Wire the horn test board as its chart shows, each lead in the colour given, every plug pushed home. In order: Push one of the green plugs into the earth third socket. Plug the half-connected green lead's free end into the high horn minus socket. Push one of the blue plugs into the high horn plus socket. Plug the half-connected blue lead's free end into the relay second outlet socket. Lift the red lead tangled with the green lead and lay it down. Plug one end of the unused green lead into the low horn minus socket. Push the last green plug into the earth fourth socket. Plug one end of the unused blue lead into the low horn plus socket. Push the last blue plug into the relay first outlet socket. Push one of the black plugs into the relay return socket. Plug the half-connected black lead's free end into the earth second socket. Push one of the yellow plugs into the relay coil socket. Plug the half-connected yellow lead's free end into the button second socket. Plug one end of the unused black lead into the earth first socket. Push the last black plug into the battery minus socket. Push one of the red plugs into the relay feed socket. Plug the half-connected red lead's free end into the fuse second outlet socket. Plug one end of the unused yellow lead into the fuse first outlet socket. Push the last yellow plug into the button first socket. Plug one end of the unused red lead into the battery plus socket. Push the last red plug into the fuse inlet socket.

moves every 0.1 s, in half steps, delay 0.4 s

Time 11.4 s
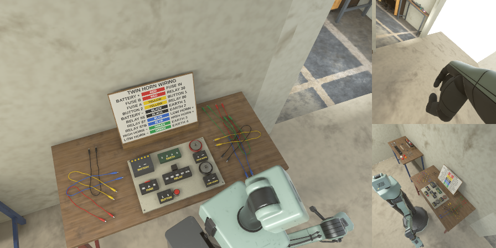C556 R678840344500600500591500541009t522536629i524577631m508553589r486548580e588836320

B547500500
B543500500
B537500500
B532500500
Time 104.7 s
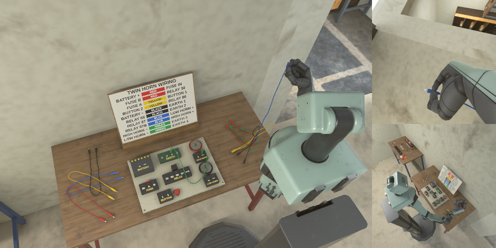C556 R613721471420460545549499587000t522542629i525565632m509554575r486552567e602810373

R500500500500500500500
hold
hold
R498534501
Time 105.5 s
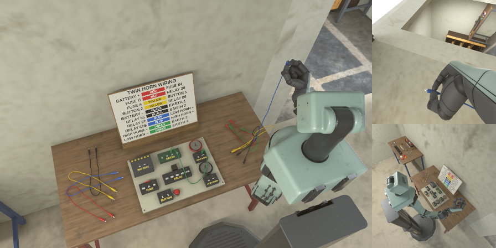C556 R613722472429461559564500577000t522542629i525565632m509554575r486552567e596811368

R501402502t500508497i502490494
R501376502t501509496i503489493
R500456500
R500564500
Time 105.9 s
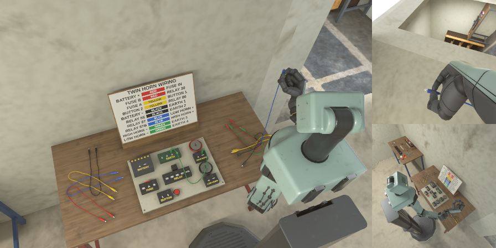C556 R613734472429461559564501577000t522542629i525565632m509554575r486552567e593812363

R498600496i497490493
R497512495
R499414498
R503384505t503511494
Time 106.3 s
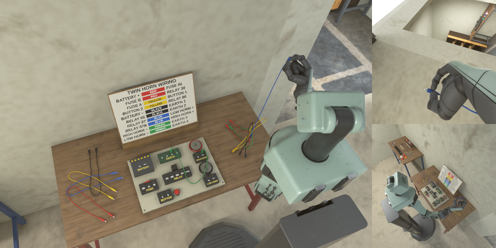C556 R613720473429461559564500577000t521542629i531564631m509554575r486552567e597811369

R505426504
R502474499
hold
Rt503509496i501494496
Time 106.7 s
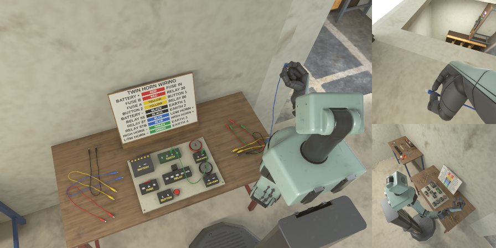C556 R612716472429461559564500577000t521540630i525564631m509554575r486552567e602809375

R498500501t503506497i501496498
hold
Rt501507497
hold
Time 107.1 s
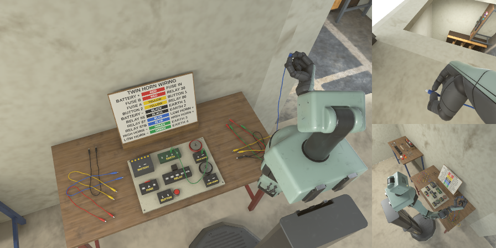C556 R613710472429461559564500577000t521540630i525564631m509554575r486552567e604808378

hold
hold
hold
hold
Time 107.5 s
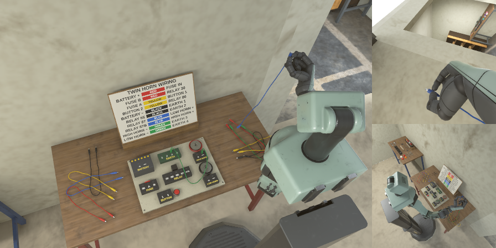C556 R613710473429461559564500577000t523540630i525564631m509554575r486552567e604808378

hold
hold
hold
hold
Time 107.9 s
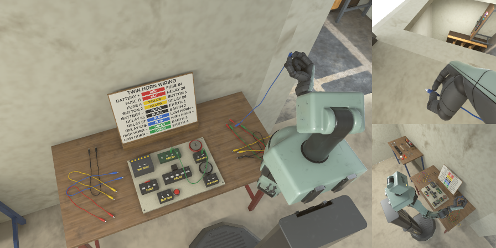C556 R613710472429461559564500577000t523541630i525564631m509554575r486552567e604808378

hold
R500500500
hold
hold
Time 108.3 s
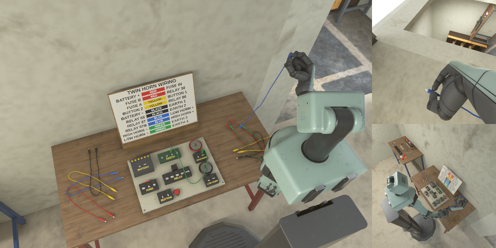C556 R613710472429461559564500577000t523541630i525564631m509554575r486552567e604808378

hold
hold
hold
hold
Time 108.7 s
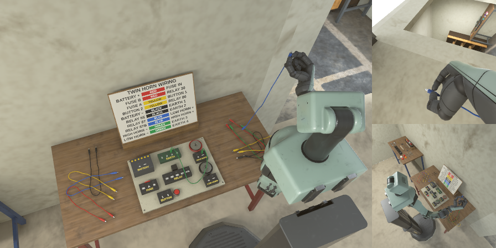C556 R613710472429461559564500577000t523541630i525564631m509554575r486552567e604808378

hold
hold
hold
hold
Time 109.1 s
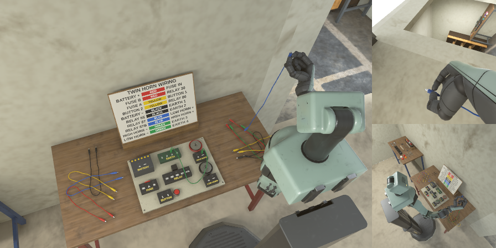C556 R613710472429461559564500577000t523541630i525564631m509554575r486552567e604808378

hold
R492498506
R482496514
R466494526499502498500
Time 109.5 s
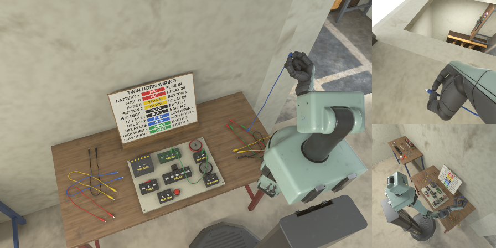C556 R613710472429461559564500577000t523541630i525564631m509554575r486552567e604808378

R452492538498502496500
R438490550496502497500
R427488558496504497500
R420486564496504497500t501507496
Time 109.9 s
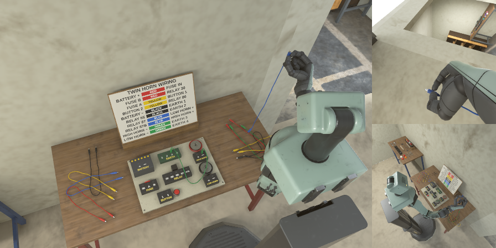C556 R610710474429461559564500577000t523541630i525564631m509554575r486552567e603808380

R419486565496504497500t501509495
R417486566497504495500i501494497
R417486566495502496500t501510495i501493496
R418486567496502497500t501511494i501491495
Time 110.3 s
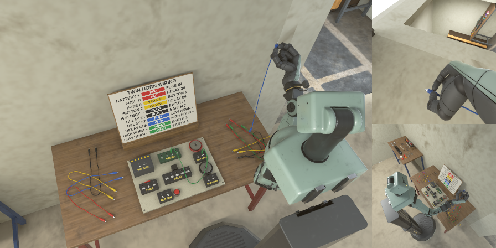C556 R596707486430464561566500576000t523541630i525564631m509554575r486552567e598805389

R418484567496504497500t502512494
R417484566495504496500i502490495
R417486566495504496500
R419486565496504497500i502490494
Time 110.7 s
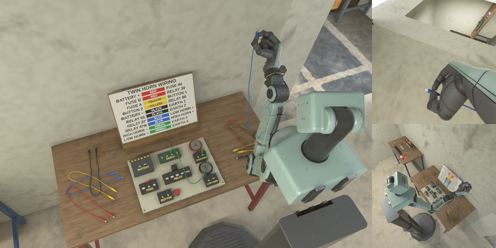C556 R578704500430467563567500574000t522541629i525565632m509554575r486552567e589801401

R424486562496504497500
R435488554496502497500
R450492542496502497500
R467494528
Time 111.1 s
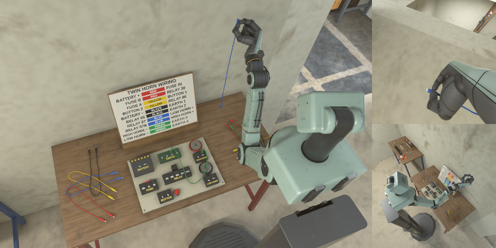C556 R559701515431471566569500573000t523542629i525565632m509554575r486552567e579794412

R480496517499502498500t501509495i502491494
R490498507t500506497i501494496
Rt500505497
R500500500
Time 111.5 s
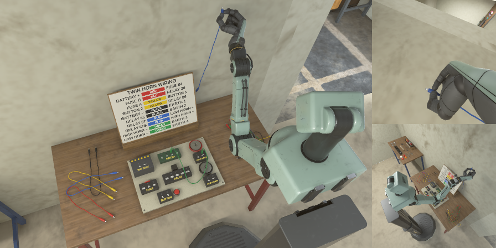C556 R546699526431474568570500572000t523542629i525565632m509554575r486552567e572788418

Ri501495497
hold
hold
hold
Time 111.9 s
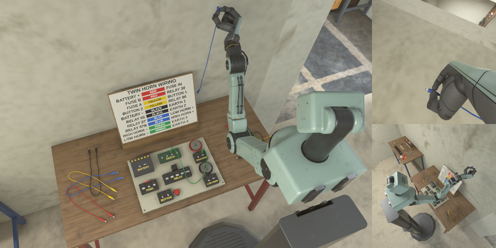C556 R544699527431474568570500571000t523542629i525565632m509554575r486552567e571788418

R500502500
R500510500e500510500
R500522500e500524500
R500534500e500536500
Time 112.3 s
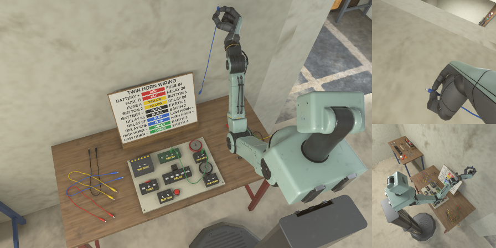C556 R544699528431474568570500571000t523542629i525565632m509554575r486552567e571788418

R500544500e501542497
R500550500e502546495
R500548500e502546495
R500542500e501542497
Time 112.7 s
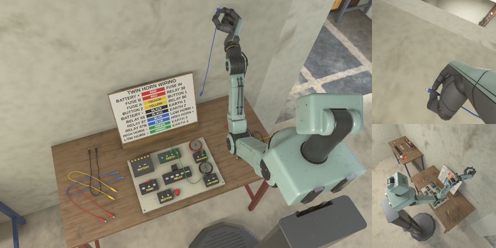C556 R544702527431474568570500571000t523542629i525565632m509554575r486552567e571792418

R500536500e501538502
R500538500e501538502
R500540500e500540500
R500538500e501540502
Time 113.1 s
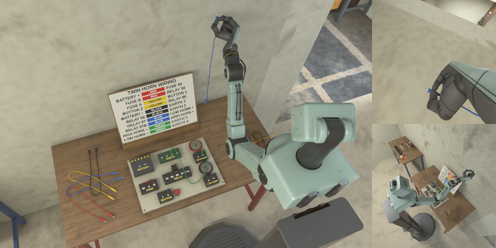C556 R544713528431474568570500571000t523542629i525565632m509554575r486552567e571802417

R500540500e500540500
R500536500e500538500
R499536498e500538500
R499536498e501538502
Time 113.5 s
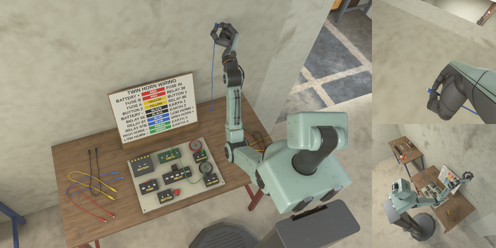C556 R544722528431474568570500571000t523542629i525565632m509554575r486552567e571811417

R500540500e500540500
R500538500e501540502
R500536500e500538504
R500526500e499532507
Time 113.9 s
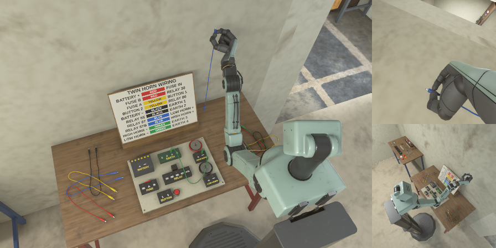C556 R544730527431474568570500571000t523542629i525565632m509554575r486552567e571819417

R500514500e498518505
hold
hold
hold
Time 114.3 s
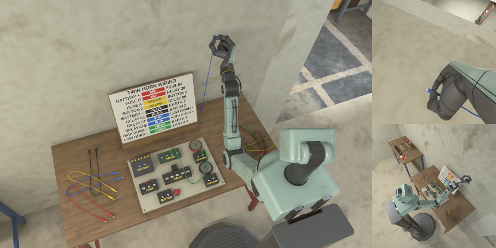C556 R544738528431474568570500571000t523542629i525565632m509554575r486552567e571827418

Rt500505498i501494496
hold
hold
hold
